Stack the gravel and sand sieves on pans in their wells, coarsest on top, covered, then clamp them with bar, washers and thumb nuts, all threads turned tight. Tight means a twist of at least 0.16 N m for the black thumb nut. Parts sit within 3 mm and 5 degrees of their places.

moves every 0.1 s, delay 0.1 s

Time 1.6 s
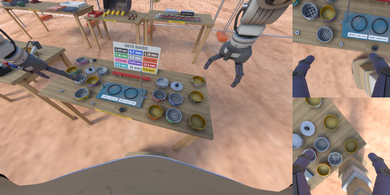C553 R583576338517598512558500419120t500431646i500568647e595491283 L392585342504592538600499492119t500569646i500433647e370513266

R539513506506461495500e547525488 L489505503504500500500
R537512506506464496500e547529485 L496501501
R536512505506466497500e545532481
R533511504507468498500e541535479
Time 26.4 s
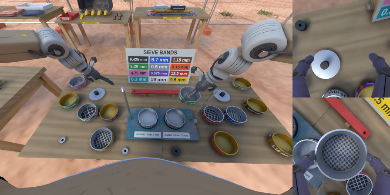C553 R555605333482596520575500567100t500441646i500558647e614525290 L426613364508592539598500480120t500569646i500432647e392527296

R445499489500494501500e461499522 L448504518507495499500
R447502484500495501500 L448505517508495499500
R451506480500496501500 L449505515508495499500
R451508475500497500500 L448505515509495499500
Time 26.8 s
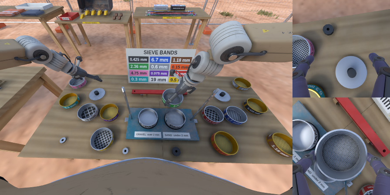C553 R532606328480596519568500573100t500441646i500558647e597524299 L404616372506587548599500488120t500568646i500432647e384531290

R453510473500498500500 L449505515509495499500
R455511471500498501500 L449507514509495500500
R462510474 L456507512508495500500
R468509477500499501500 L464506510507496500500
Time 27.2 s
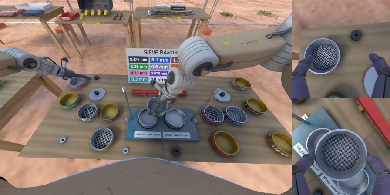C553 R512611317480596518566500575100t500441646i500558647e579526305 L382619379503581559600500495120t500568646i500432647e379537286

R477506483501499500500 L474504506506497500500
R485503488500499500500 L482502504504498500500
R493501493500499501500 L491500501
L499498500501499501500
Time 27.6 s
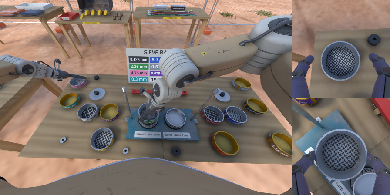C553 R503614311480596518565500576100t500441646i500558647e567529306 L371622382502577564600499498120t500568646i500432647e379543286

L502497499
hold
hold
hold
L503497498
